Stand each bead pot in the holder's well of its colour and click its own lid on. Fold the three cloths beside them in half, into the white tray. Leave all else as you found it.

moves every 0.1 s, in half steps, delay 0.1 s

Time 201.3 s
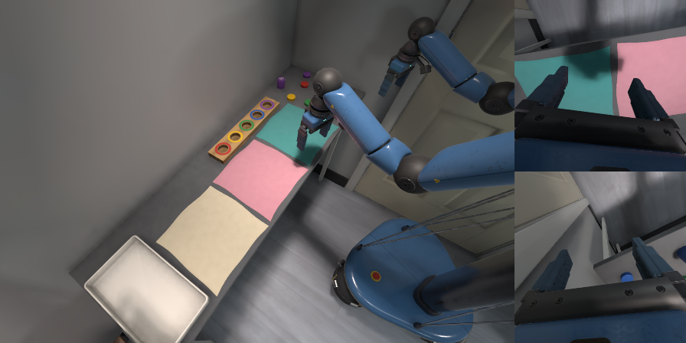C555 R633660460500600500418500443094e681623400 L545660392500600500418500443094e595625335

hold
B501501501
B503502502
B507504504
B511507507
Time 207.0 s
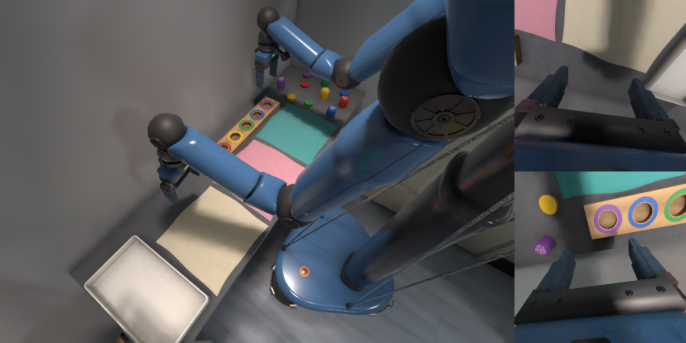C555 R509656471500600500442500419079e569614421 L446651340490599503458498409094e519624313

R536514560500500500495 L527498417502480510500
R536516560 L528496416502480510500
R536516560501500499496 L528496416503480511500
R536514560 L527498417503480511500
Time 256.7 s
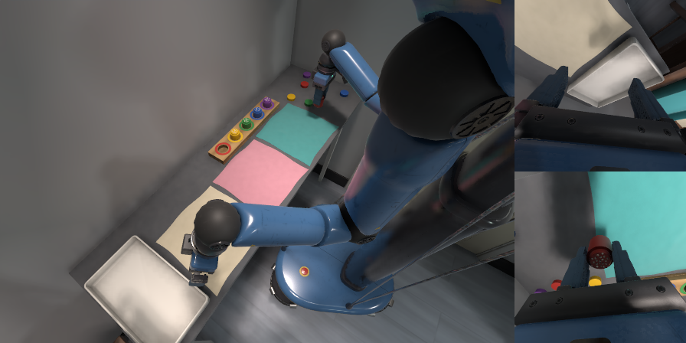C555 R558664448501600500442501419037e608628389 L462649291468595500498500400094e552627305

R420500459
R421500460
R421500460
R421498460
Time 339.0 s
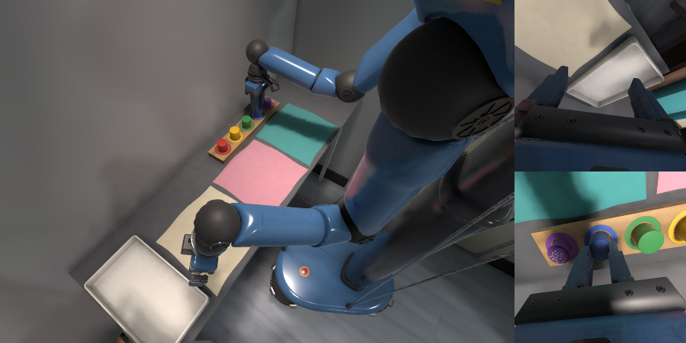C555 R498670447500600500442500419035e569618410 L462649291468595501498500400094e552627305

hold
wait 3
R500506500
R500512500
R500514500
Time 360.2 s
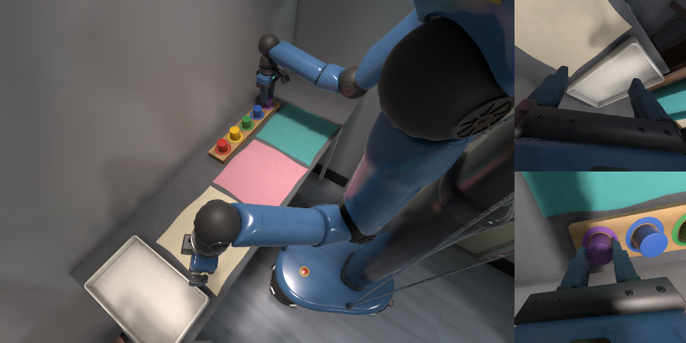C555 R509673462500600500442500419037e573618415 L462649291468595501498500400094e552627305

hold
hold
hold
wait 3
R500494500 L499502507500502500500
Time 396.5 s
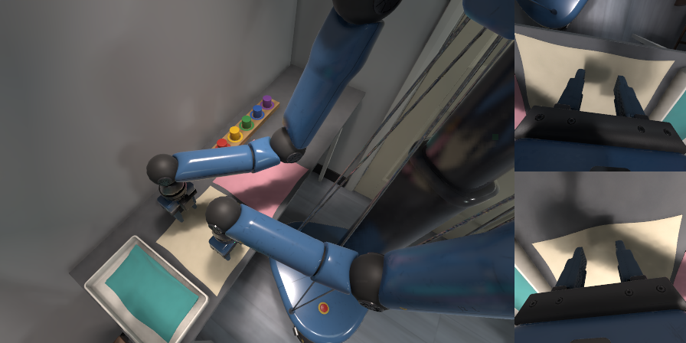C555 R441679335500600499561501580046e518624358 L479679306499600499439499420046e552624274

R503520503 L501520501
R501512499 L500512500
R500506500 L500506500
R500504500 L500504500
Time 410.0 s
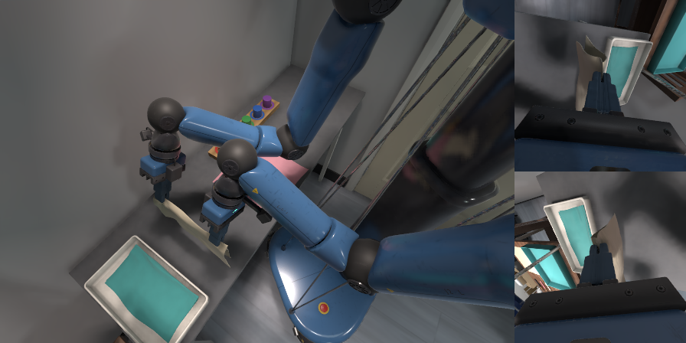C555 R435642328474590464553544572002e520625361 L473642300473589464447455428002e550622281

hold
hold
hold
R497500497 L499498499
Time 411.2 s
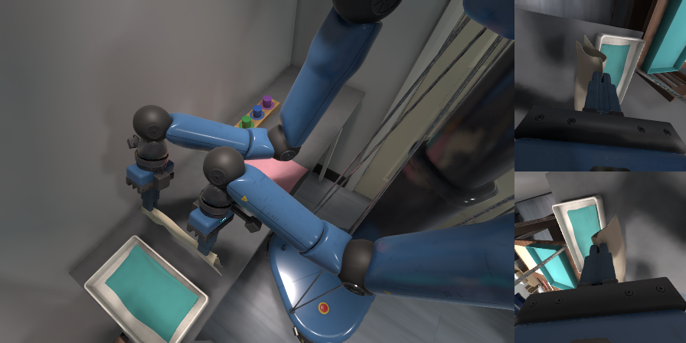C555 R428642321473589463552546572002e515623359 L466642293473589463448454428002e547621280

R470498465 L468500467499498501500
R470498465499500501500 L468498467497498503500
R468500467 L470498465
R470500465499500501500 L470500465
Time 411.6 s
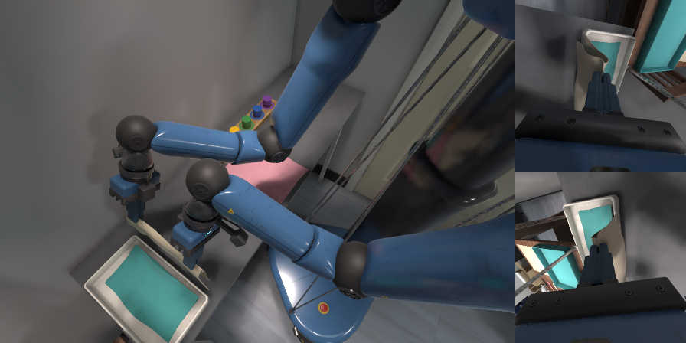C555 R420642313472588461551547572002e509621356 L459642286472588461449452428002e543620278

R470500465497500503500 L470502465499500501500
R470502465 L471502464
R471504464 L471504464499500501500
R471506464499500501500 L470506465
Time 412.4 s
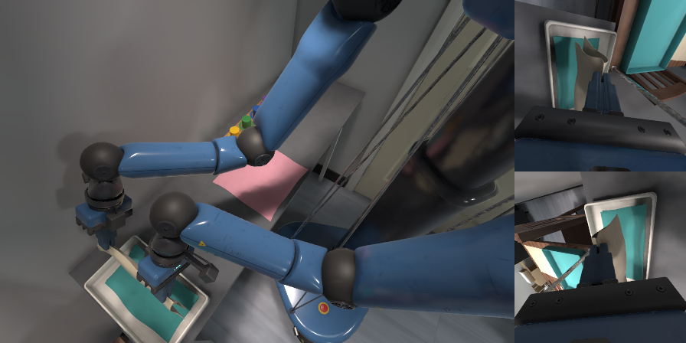C555 R407644297471587460550550571002e497614349 L445644270472587460450451429002e536618274

R474510464 L474510464
R475510465496500501500 L474512464497500503500
R475514465494500503500 L474512464497500503500
R475516465496500504500 L475514465497500503500
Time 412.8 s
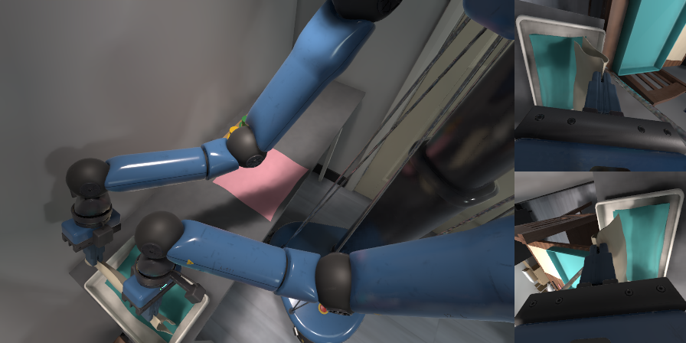C555 R401647289470586458550552570002e492610345 L439647262470586458450448430002e533616272

R477516466497500503500 L478516468497500503500
R480514472497500503500 L481516471497500503500
R483512475 L483514475497502503500
R488510480499500501500 L487512479
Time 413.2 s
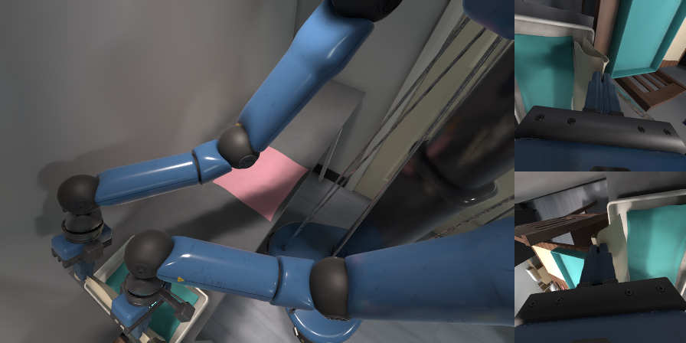C555 R396651282469584456549554569002e488606341 L434651255469584456451446431002e531615270

R490508485 L491508486499500501500
R494508492 L494504492
R496502496 L497504494
R499502499 L499504499
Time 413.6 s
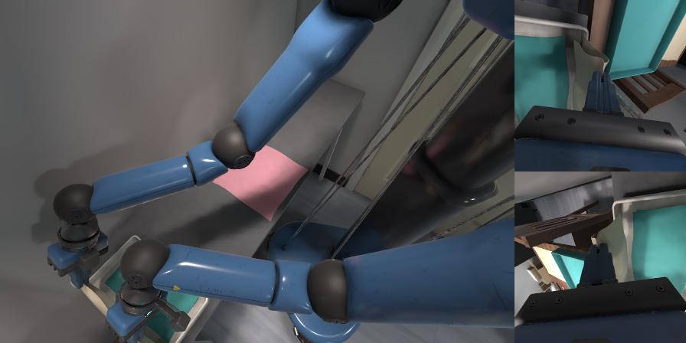C555 R394653279468584455548555568002e485603339 L432653252468584456451445432002e530615269

R501504501 L501504501
R504506504 L504504504
R506506508 L507508507
R507508513 L509508511
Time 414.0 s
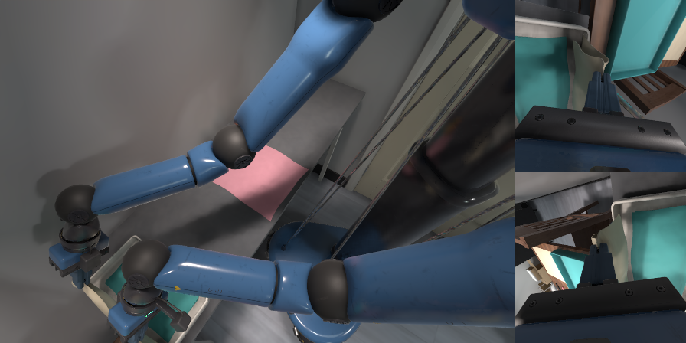C555 R394654279468584455548555568002e485603339 L433654252468584456451445432002e530615269

R510508515 L510506515
R515508520 L513506521
R517508522 L517508522
R517508522 L517510522
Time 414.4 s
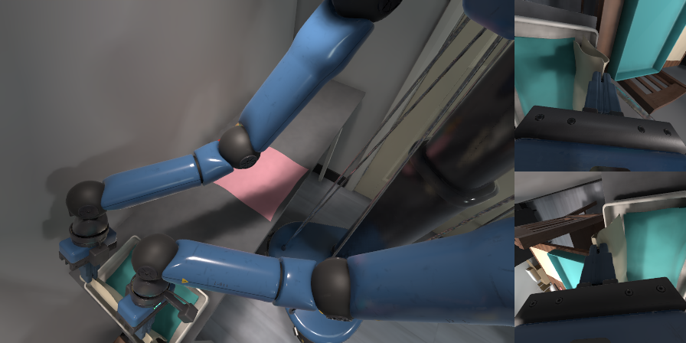C555 R397656283468584455548555568002e488606341 L435656256468584456451445432002e532616270

R516510521 L517512522
R515514522 L516514521
R515514522 L516514521
R516516521 L515514522501500499500
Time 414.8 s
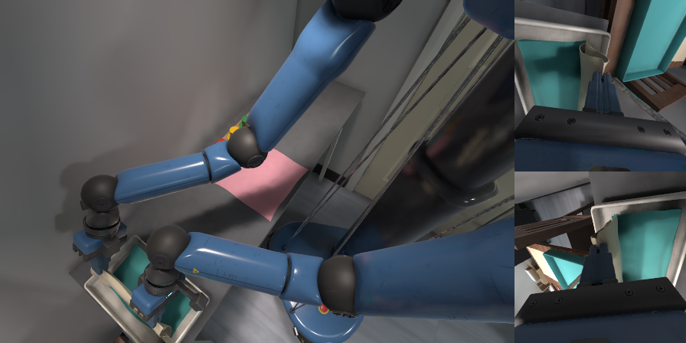C555 R400658288468584455548555568002e492610345 L439659261468584456452445432002e535618271

R515516520501500499500 L515516522
R515518520 L513518518501500499500
R513518518 L514520517
R513522518501500499500 L513522518501500499500
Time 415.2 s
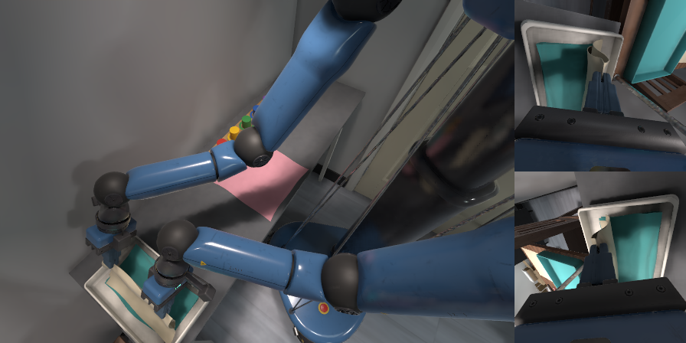C555 R404662293469584456549554569002e496613347 L442662265469584456451446431002e538619272

R512522517 L512522517503500497500
R510522515504500499500 L513522515
R512524514 L512524514503500500500
R512524514501500499500 L509524514504500499500
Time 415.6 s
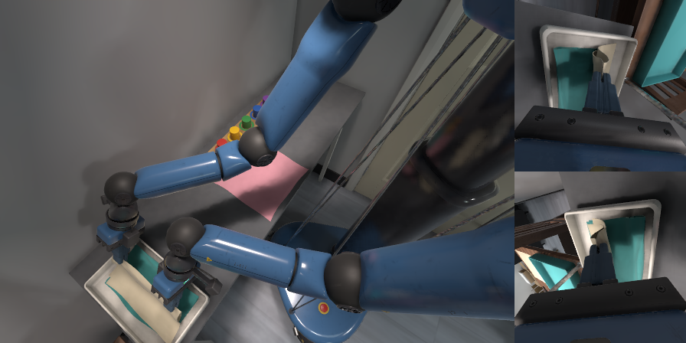C555 R406667296470585458549552570002e498615349 L445668269470585458450448431002e539619273

R509524514503500497500 L509524514
R507526513 L510524513503500497500
R509526511504500499500 L510524510
R507522510 L507522510501500499500
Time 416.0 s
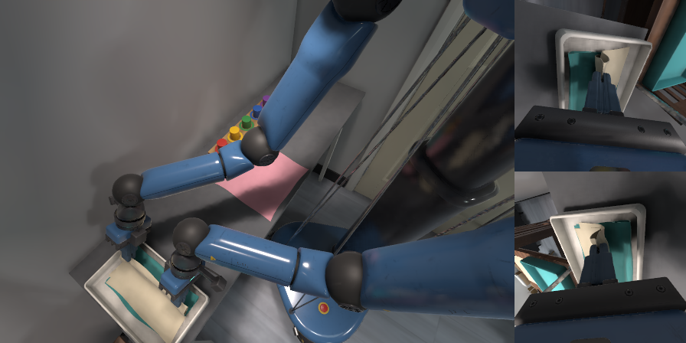C555 R408673299471587459550550571002e500616350 L447673272471587460450451429002e540620273

R506518508 L506520508501500499500
R504516507 L506516506503500500500
R503512506501500499500 L504512504
R503506503 L503508503
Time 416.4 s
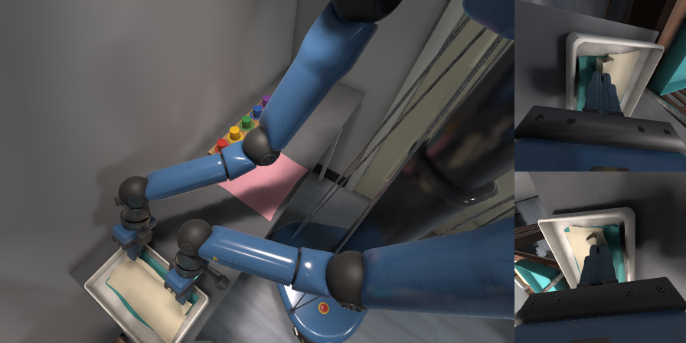C555 R409677301472587460550549571002e501617351 L448677273472588461449452429002e541620274

R501504501 L501504501
hold
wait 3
R501498501 L501500501
R501498504 L504498504
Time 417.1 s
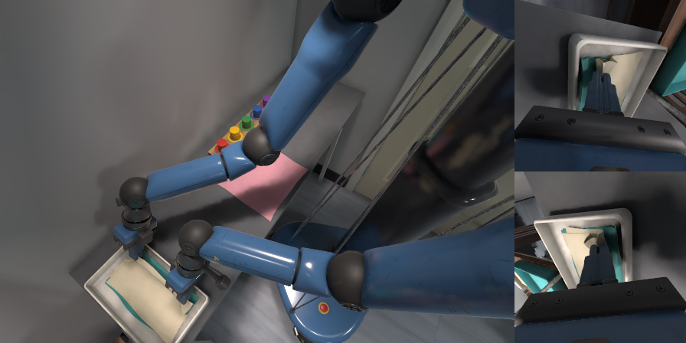C555 R410678301472588461551548572002e501617351 L448678274472588461449452429002e541620274

R503498506 L506498506
R504496507 L506496508
R506496508 L506496508
R507496510 L506496508
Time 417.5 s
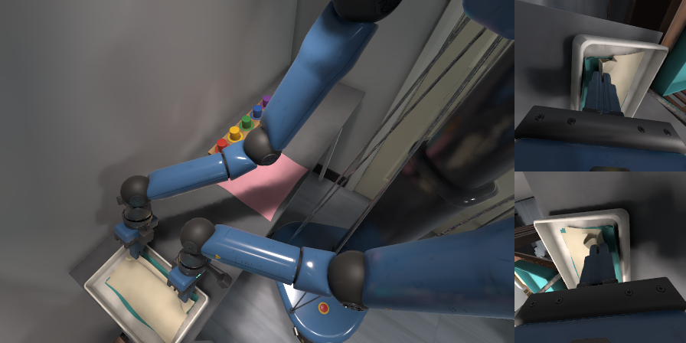C555 R410678302472588461551548572002e502617351 L449678275472588461449452429002e542620274

hold
R504498504 L503498503
hold
hold
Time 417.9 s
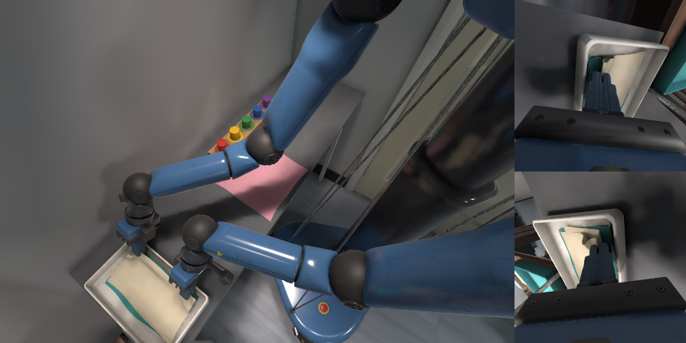C555 R411677304472588461551548572002e503618352 L450678276472588461449452429002e542620274

hold
R499500499500500500512 L501500501500500500512
hold
hold
hold
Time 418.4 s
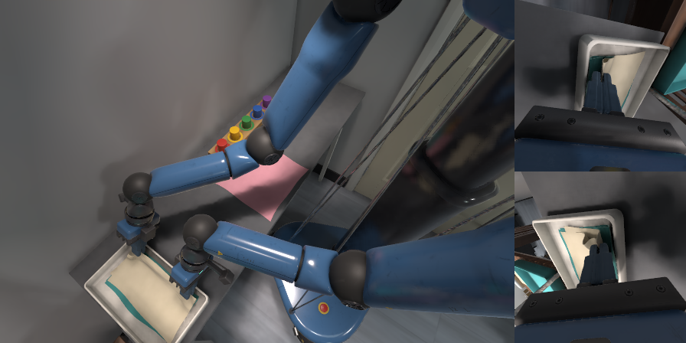C555 R411677304473588461551548572002e503618352 L450678277472588461449452429010e543620274

L500498500
hold
hold
hold
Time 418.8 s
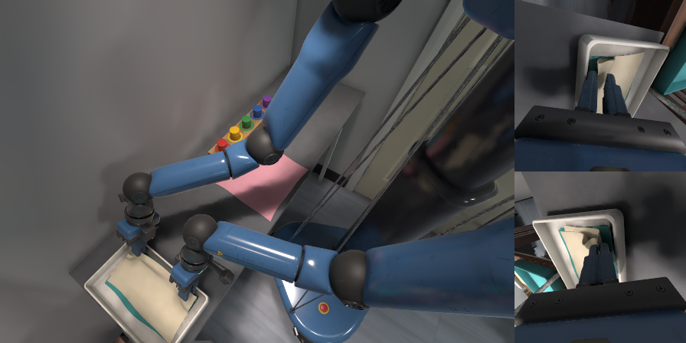C555 R411677304472588461551548572010e503618352 L450677277472588461449452429014e543620274

R501498501500500500497
R501498501500500500493
R500500500500500500493
R500500500500500500493
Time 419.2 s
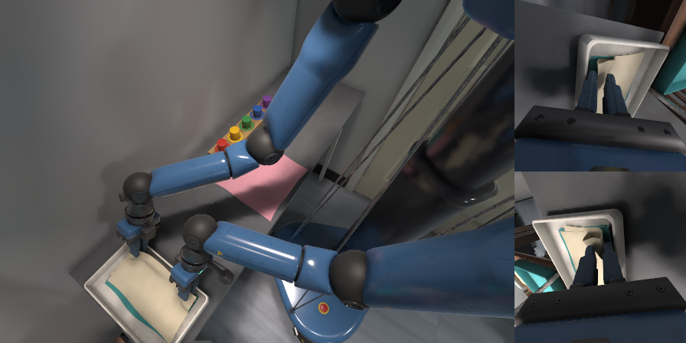C555 R411677304473588461551548572014e503618352 L450677277472588461449452429014e543620274

hold
R500500500500500500509
hold
hold
hold
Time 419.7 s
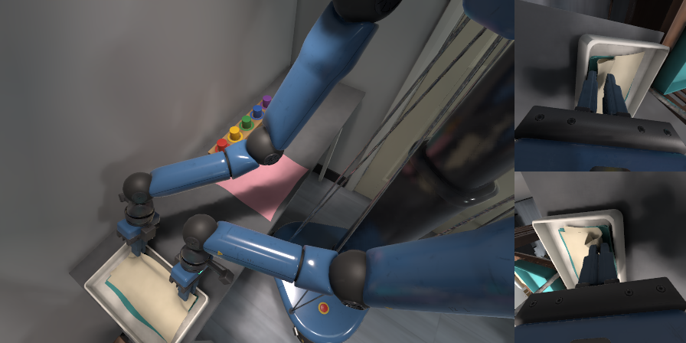C555 R411677304473588461551548572004e503618352 L450677277472588461449452429014e543620274

R501496501 L500498500
R501492501 L501494501
R503488503 L503488503501500499500
R504484504 L504484504
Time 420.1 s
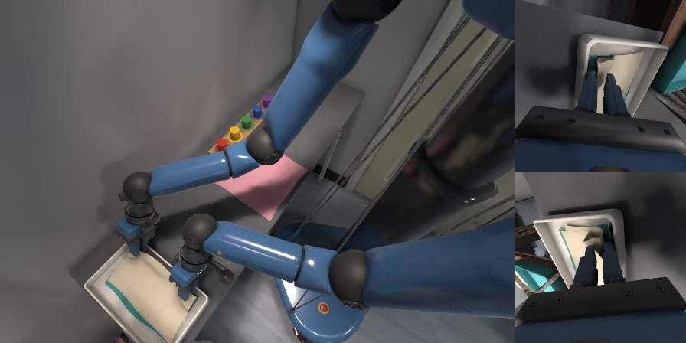C555 R411676304472588461551548572014e503618352 L450677277472588461449452428014e543620274

R506480506 L504480507
R504478507501500499503 L506478508501500499503
R506478508 L504476507
R506476508503500500509 L506476506501500499509
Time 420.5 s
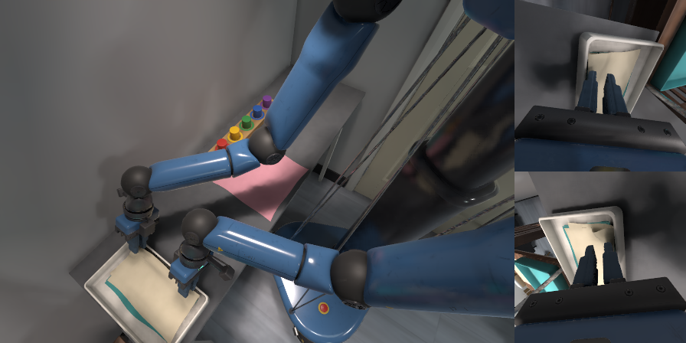C555 R412672305473588461551547572014e504619353 L451672278473588462449453428014e543621274

R506476506504500499500 L506476506501500499500
R504476504503500497505 L506476506503500497505
R503478506 L503478506503500497500
R503482506501500499500 L501482504
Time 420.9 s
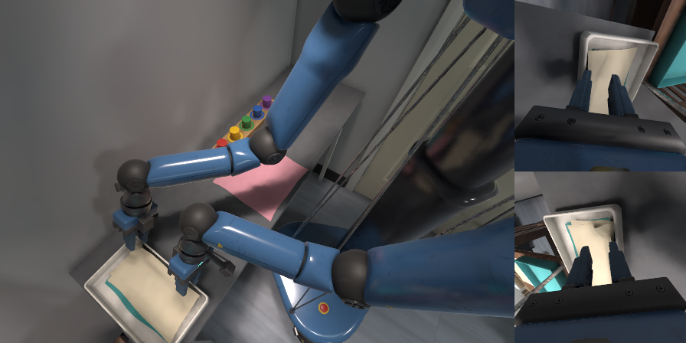C555 R413667307474589463551545573028e505619353 L452667279474589464448455427028e543621275

R503488503503500497500 L503488503501500499500
R501492501 L501492501
hold
hold
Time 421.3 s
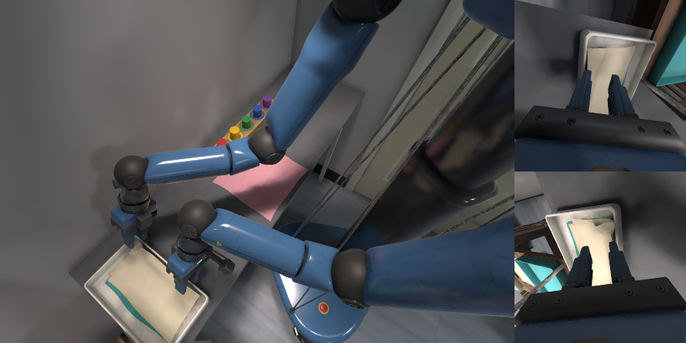C555 R414664307475590464552544573028e504619353 L453665280474590464448456427028e543620275

hold
R506498503501502499503 L504498501501502499503
R513498504503504500505 L510498501503504497505
R524500507504508499500 L518500498506506497500
R537500511506510494508 L527500495507510496508
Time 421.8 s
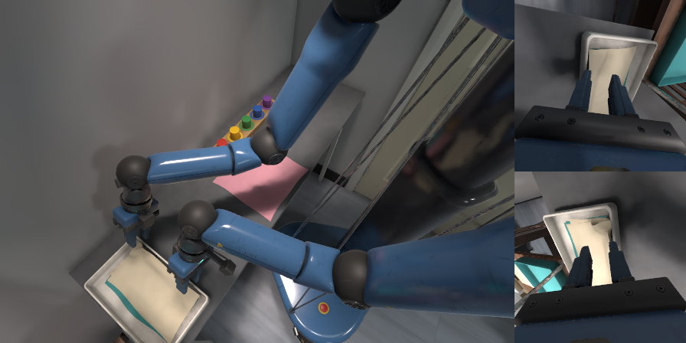C555 R416664308474591466554542573028e506619353 L454664280475591466445458427034e543621274

R551500513508514491500 L537500494508514494500
R561500514511518491513 L541502492510518493505
R571502516513522490500 L546502489511522488500
R577504513511522488518 L551502488512524487504
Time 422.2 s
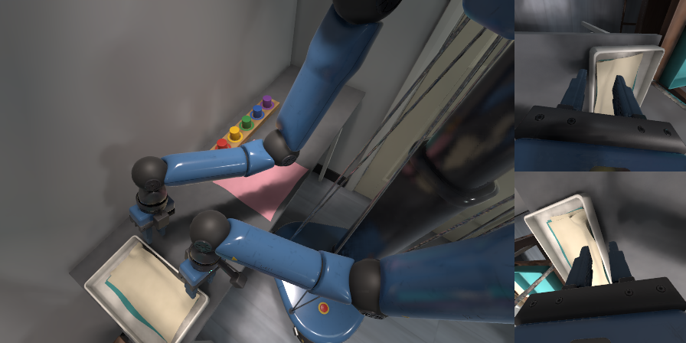C555 R428664311477594476565534568028e513623354 L462665279476594476435466432042e550624271

R578504511511524486500 L549504484510524487500
R578504508511524486500 L548506482510522487500
R578506503511524486500 L546506481510522487500
R579508501508524486500 L546506481508524486500
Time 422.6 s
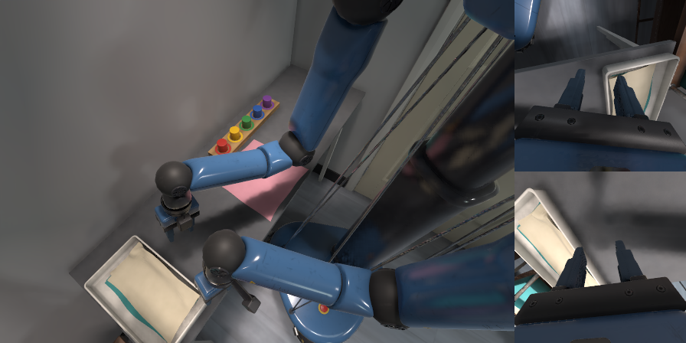C555 R445665313482598487579522557046e524625356 L473666275482598488421479443046e559626267

R579508499508524486500 L545508479508526486500
R579510496508524486500 L545510477508524486500
R575510494507522484500 L541510478505522486500
R568510493505520486500 L536510480505520486500
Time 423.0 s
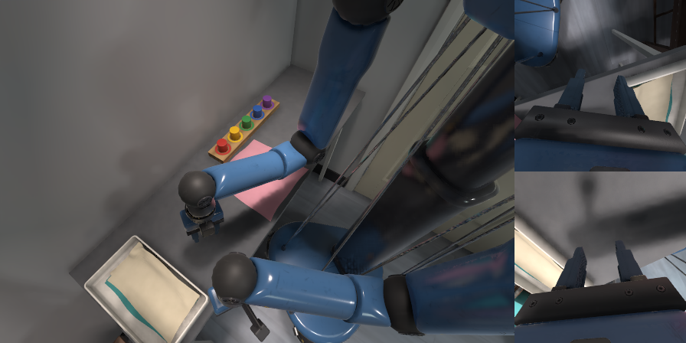C555 R463667313491600496590509542046e532627359 L483668270492600496410491458046e565627264

R555508492504516490500 L529508481504516490500
R544508492503514491500 L522506485503514491500
R530504495501510493500 L515504490501510493500
R517502497 L508502494
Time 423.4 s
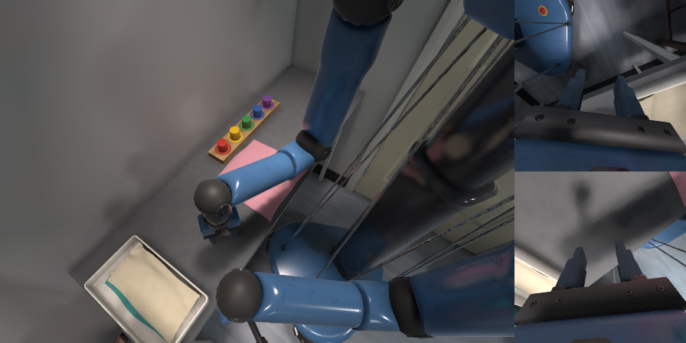C555 R474669311499600500595501531046e536627360 L489669266499600500405499469046e568627263

R507502498500502497500 L503502497
L501500499500502500500
R500498500500500500500
L500500500500500500500
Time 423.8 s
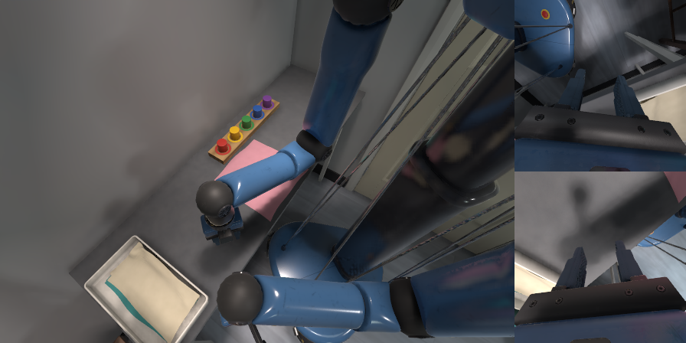C555 R476670311500600500596500529046e536627361 L490670266500600500404500471046e568627263

hold
R500500500 B500500495
B499500486
B499501476
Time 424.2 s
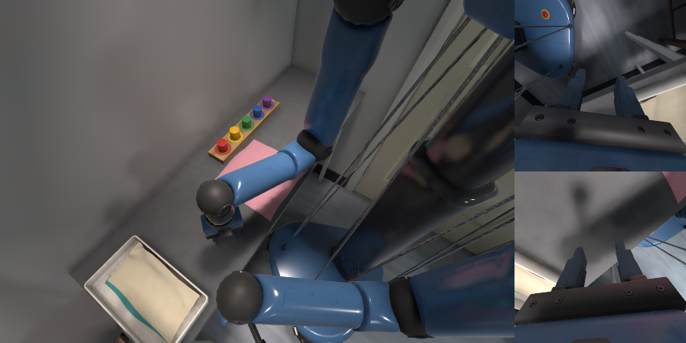C555 R476669312500600500596500528046e536627361 L489670267500600500404500472046e568627263

B499501466
B499501457
R500500500 B498501449
B497502442
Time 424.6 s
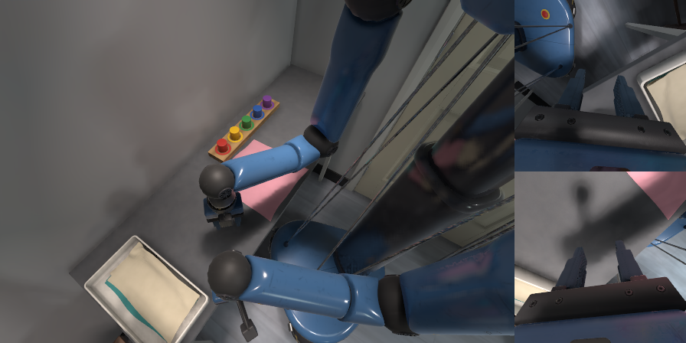C555 R476669324500600500599500517046e541627365 L484670277500600500401500483046e563627265

B497502436
B497502431
B498502427
B497502423
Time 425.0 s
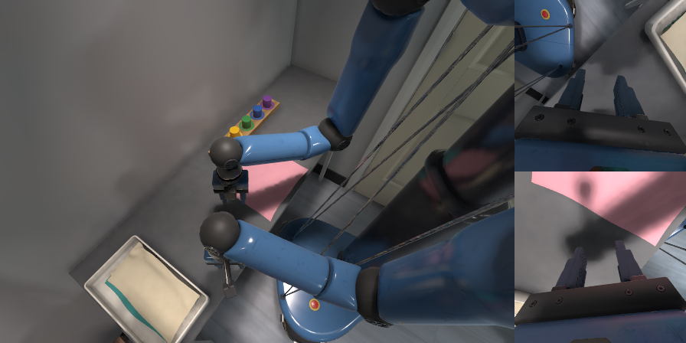C555 R480669344500600500600500497046e552627370 L479670296500600500400500503046e554627268

B497502422
B497502422
B497502423
B497502425
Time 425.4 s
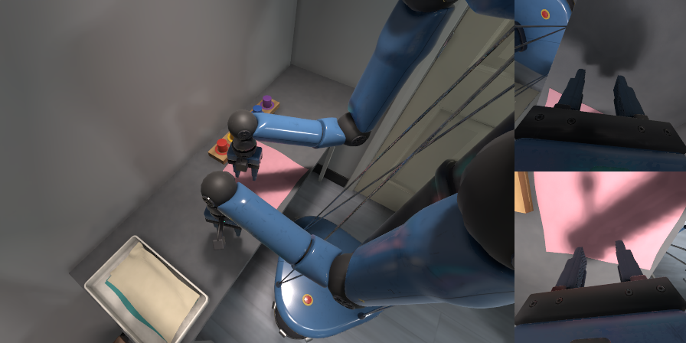C555 R490669366500600500596500473046e566627375 L477670320500600500404500527046e543627275

B497502428
B498502433
B498502439
B498502447
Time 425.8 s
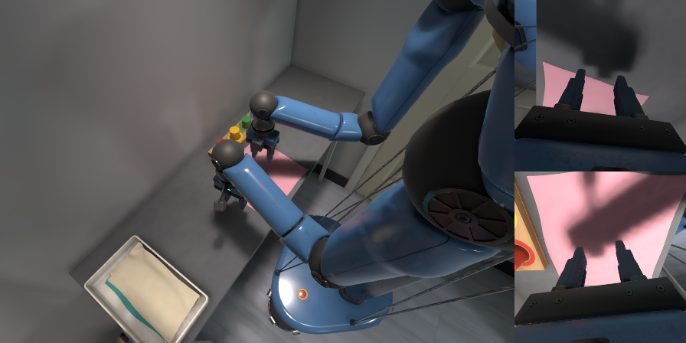C555 R503669384500600500588500453046e580627376 L481670342500600500412500547046e535627283

B498501454
B499501462
B499501471
B499500481
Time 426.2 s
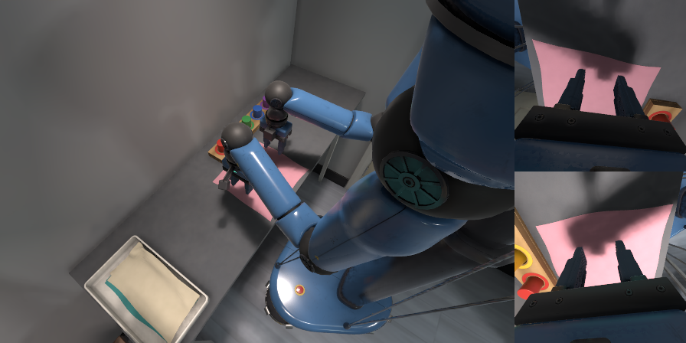C555 R513669393500600500581500441046e589627374 L486670354500600500419500559046e531627290

B500500491
hold
hold
hold
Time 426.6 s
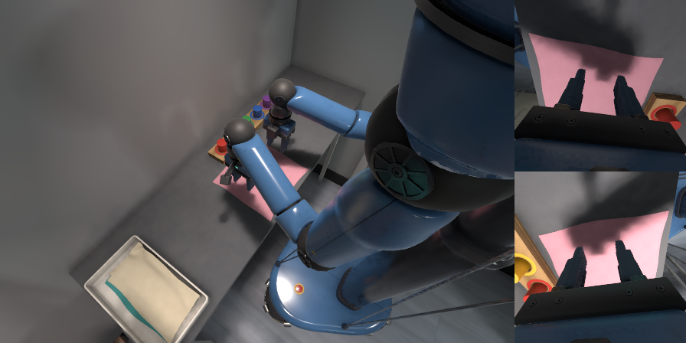C555 R515669394500600500580500439046e591627374 L487670356500600500421500561046e530627291

hold
hold
R500504500 L500502500
R500508500 L500508500
R500516500 L500516500
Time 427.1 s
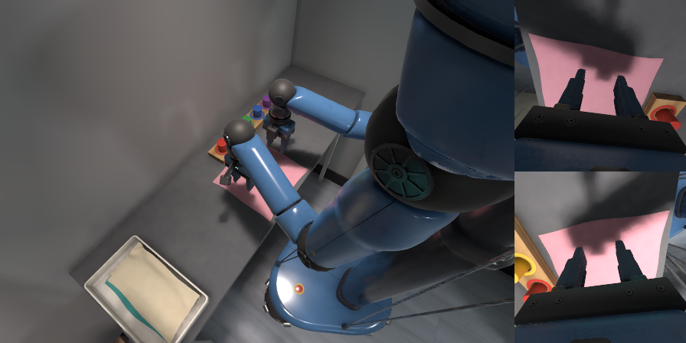C555 R515670394500600500580500439046e591627374 L487670356500600500421500561046e530627291

R501524499 L501522499
R501528499 L501526499
R501528499 L501528499
R503530500 L501530499
